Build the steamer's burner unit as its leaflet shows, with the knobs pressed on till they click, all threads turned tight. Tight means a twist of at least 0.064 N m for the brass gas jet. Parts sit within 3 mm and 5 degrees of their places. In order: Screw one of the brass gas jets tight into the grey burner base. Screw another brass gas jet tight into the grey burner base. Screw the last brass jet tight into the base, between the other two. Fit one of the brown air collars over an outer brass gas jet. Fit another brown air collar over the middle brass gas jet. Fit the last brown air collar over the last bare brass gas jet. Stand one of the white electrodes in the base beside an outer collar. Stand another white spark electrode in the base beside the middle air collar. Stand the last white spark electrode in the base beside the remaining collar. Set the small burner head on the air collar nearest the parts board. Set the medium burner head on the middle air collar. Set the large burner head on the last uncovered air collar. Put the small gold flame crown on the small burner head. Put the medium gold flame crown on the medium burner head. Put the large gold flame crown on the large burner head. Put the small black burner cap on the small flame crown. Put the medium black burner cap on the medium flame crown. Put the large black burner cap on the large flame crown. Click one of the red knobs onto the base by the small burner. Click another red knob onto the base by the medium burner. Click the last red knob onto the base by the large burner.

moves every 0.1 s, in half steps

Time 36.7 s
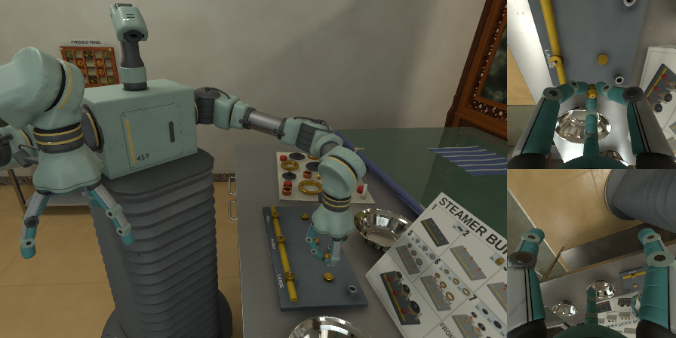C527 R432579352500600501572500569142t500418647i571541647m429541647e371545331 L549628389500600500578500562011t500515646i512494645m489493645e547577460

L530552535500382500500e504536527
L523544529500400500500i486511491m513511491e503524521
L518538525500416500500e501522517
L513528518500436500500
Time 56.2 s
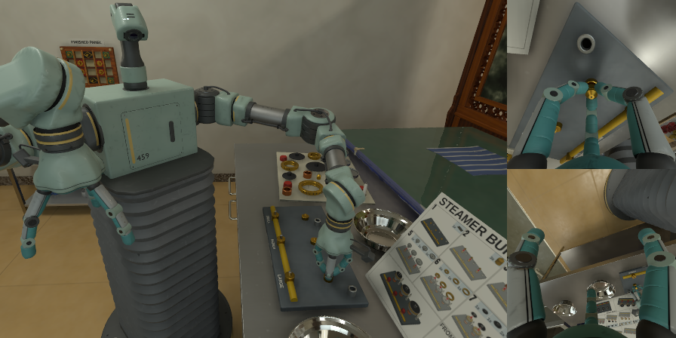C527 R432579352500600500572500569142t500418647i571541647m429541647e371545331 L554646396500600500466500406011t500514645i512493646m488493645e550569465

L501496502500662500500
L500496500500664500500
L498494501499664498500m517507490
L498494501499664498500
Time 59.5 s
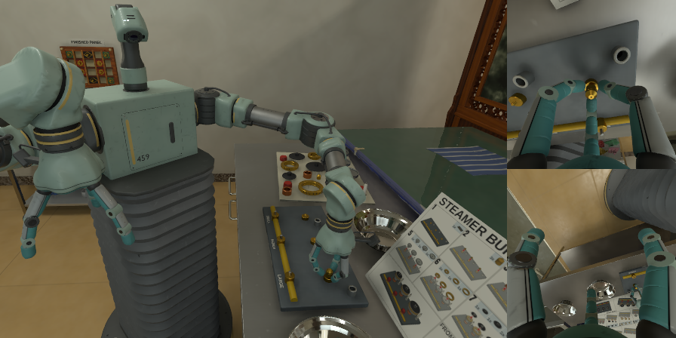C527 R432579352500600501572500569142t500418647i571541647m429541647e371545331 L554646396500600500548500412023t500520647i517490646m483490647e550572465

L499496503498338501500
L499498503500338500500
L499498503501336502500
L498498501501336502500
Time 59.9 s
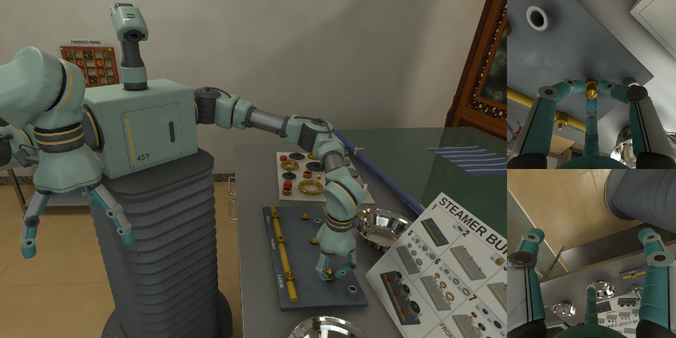C527 R432579352500600500572500569142t500418647i571541647m429541647e371545331 L554646396500600500598500480023t500520647i517490646m483490647e549577466

L498498501498338501500
L498498501500338500500
L499498503500338500500
L499498503500338500500
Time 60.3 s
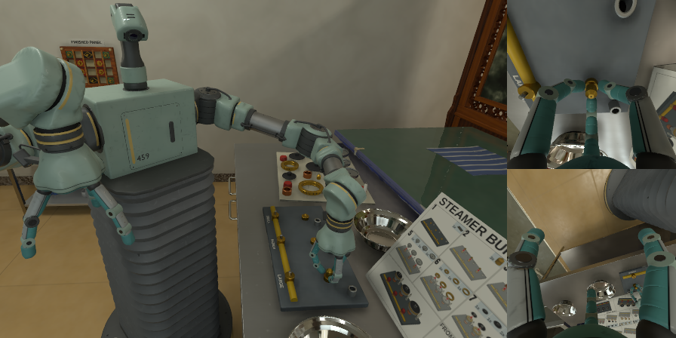C527 R432579352500600501572500569142t500418647i571541647m429541647e371545331 L554646396500600500578500562023t500520647i517490646m483490647e549581466

L499498503500338500500
L499498503498338501500
L499496503498344501500
L499498503500384500500
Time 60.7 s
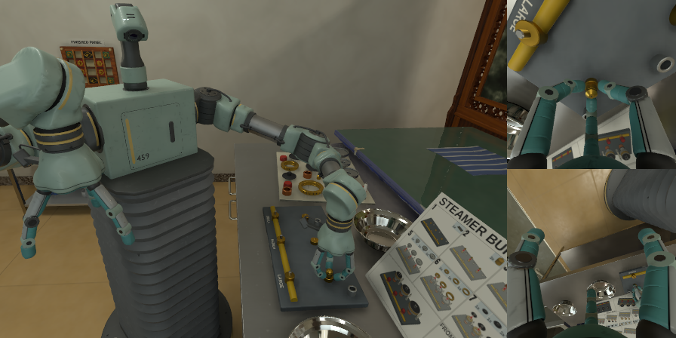C527 R432579352500600501572500569142t500418647i571541647m429541647e371545331 L554646396500600500515500599023t500520647i517490646m483490647e547586467

L499496503500432500500
L499498503
hold
hold
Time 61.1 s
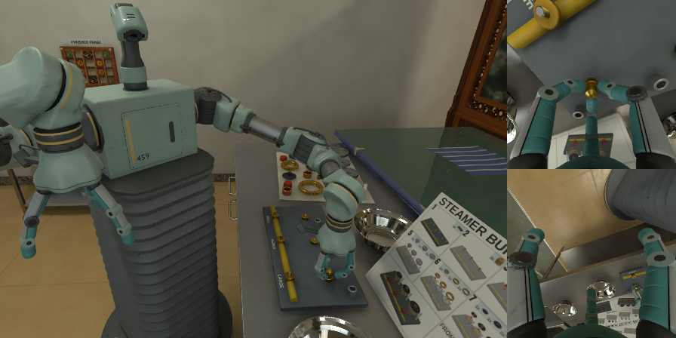C527 R432579352500600501572500569142t500418647i571541647m429541647e371545331 L554646396500600500485500599023t500520647i517490646m483490647e547588466

hold
Lt500495500i497502501m505502500
Lt500494500m505503500
Lt500494499i496502500m505503499
Lt500498499
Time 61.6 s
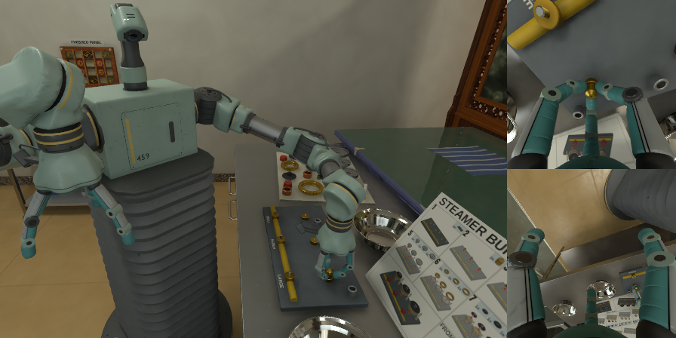C527 R432579352500600500572500569142t500418647i571541647m429541647e371545331 L554646396500600500485500599016t500516647i515492647m486492647e547588466

Lt500494497i493504496m507504496
Lt500489495i486508492m514508492
L499496503500508500500t500485492i481511488m519511488
L499496503500548500500
L499496503500596500500i483511489m517510489
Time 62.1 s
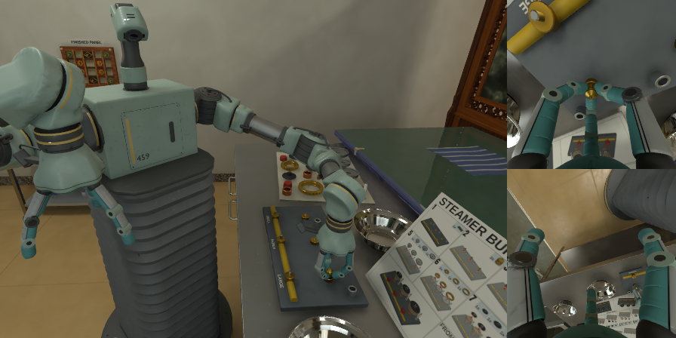C527 R432579352500600501572500569142t500418647i571541647m429541647e371545331 L554646396500600500497500600011t500514646i512492646m489493646e547588466

L499494503500634500500
L499496503500652500500
L499496503500658500500
L499496503499662498500
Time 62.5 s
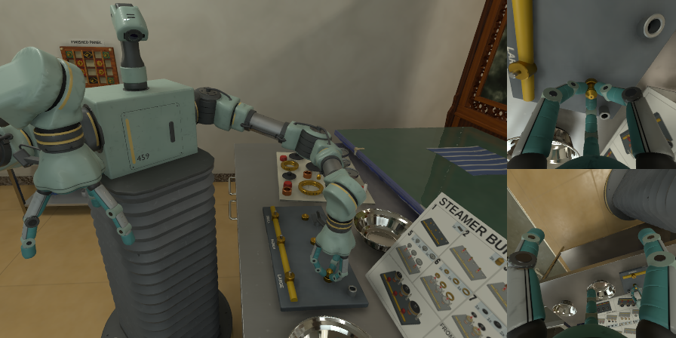C527 R432579352500600501572500569142t500418647i571541647m429541647e370545331 L554646396500600500569500572011t500514646i512492646m489493646e548583466

L499494503499662498500
L499494503499662498500
L499496503500662500500
L499496503500662500500
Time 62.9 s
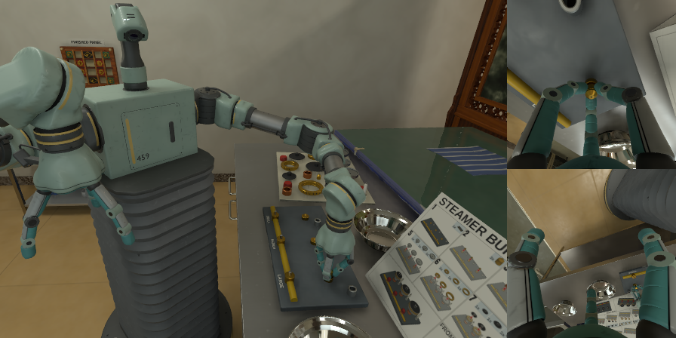C527 R432579352500600501572500569142t500418647i571541647m429541647e370545331 L554646396500600500600500494011t500514646i512492646m489493646e549578466

L499496503500664500500i484512489m516511489
L499494503499664498500
L499496503499664498500
L499496503499662498500
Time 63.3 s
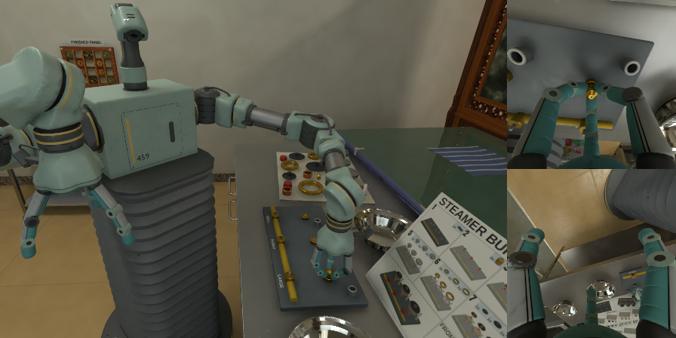C527 R432579352500600500572500569142t500418647i571541647m429541647e370545331 L554646396500600500559500419011t500514646i512492646m488493646e550573466

L501496502499662498500
L501496502501662497500
L501496502502662499500e497488488
L501494502502662499500i485513490
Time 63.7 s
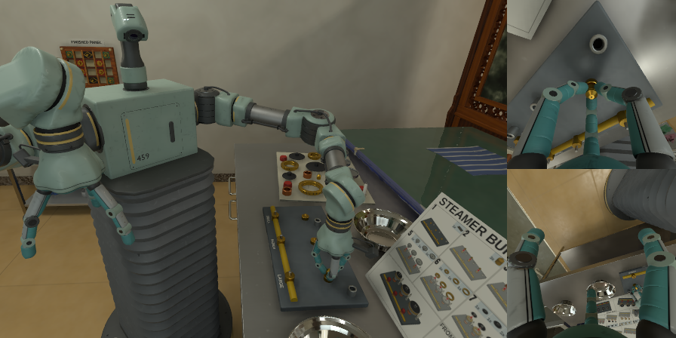C527 R432579352500600500572500569142t500418647i571541647m429541647e371545331 L554646396500600500477500403011t500514646i512492646m488493646e550570465

L501496502500664500500
L501494502500664500500
L498494501500664500500
L498496501500662500500
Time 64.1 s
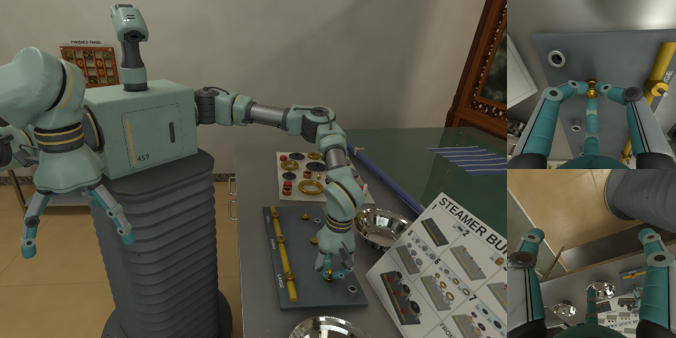C527 R432579352500600501572500569142t500418647i571541647m429541647e371545331 L554646396500600500410500456011t500514646i512493646m488494646e550567464

L498496501500662500500
L498496501500654500500
L498496501500614500500
L498494501500568500500
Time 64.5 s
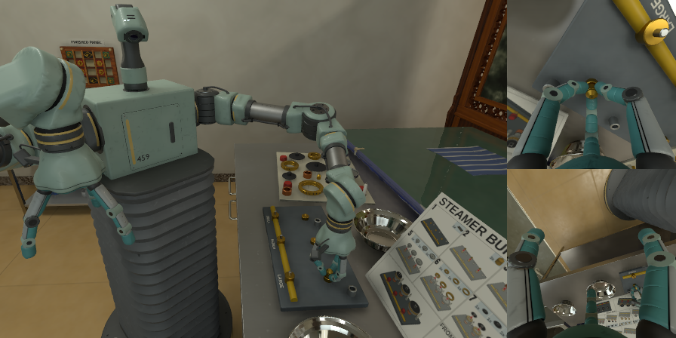C527 R432579352500600500572500569142t500418647i571541647m429541647e371545331 L554646396500600500404500529011t500514646i512493646m488494646e549565463

hold
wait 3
Lt500489495i489509493m513508493
Lt500496498i496503498m504503498
Lt500501500i501500500m499500500
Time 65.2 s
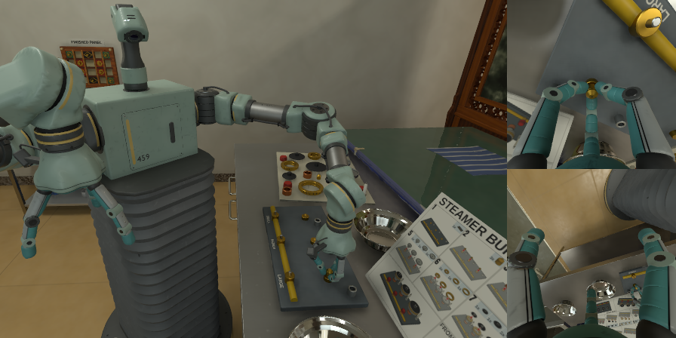C527 R432579352500600500572500569142t500418647i571541647m429541647e371545331 L554646396500600500407500536012t500515646i512493646m488494646e549564463

Lt500502500i502499500m498499500
Lt500503500i503499500m498498500
Li503499499m498499499
Li502499500
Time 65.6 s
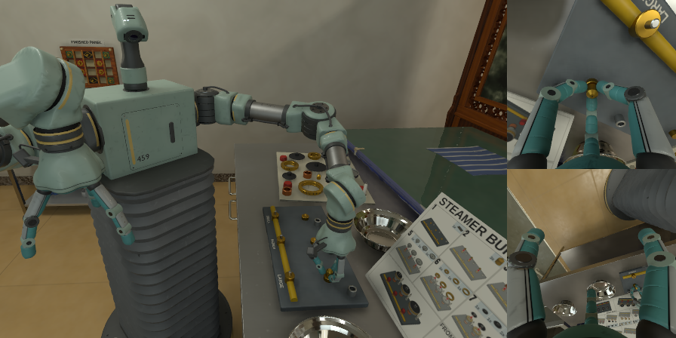C527 R432579352500600500572500569142t500418647i571541647m429541647e371545331 L554645395500600500407500536018t500518647i515492646m485492646e549564463

hold
L500500504500492500500i501499500m499499500
L500500504498452501500t500501500m499499501
L499498503498404501500m499498501
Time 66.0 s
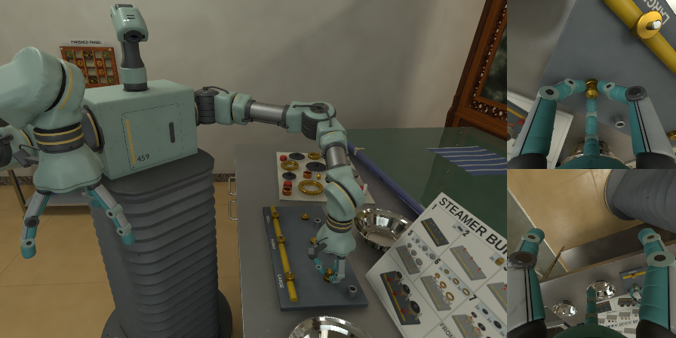C527 R432579352500600501572500569142t500418647i571541647m429541647e371545331 L554646396500600500405500531021t500519647i516491646m484491646e549564463

L499498503498366501500t500501500i501499501m499499501
L499498503500348500500t500501500
L499498503500340500500
L499498503500338500500
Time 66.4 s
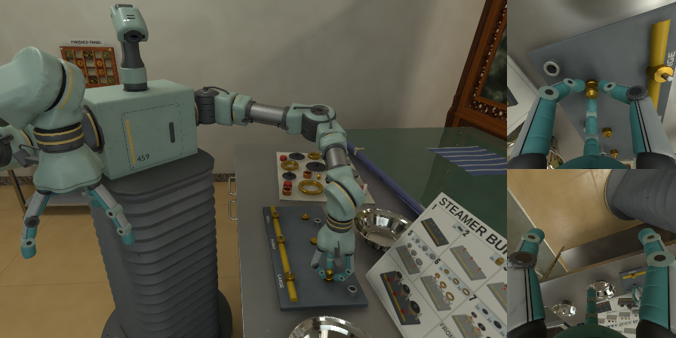C527 R432579352500600500572500569142t500418647i571541647m429541647e371545331 L554646396500600500409500458023t500520647i517490647m483490647e549566464

L499496503500338500500
L499496503500338500500
L499498503500338500500
L499498503498336501500
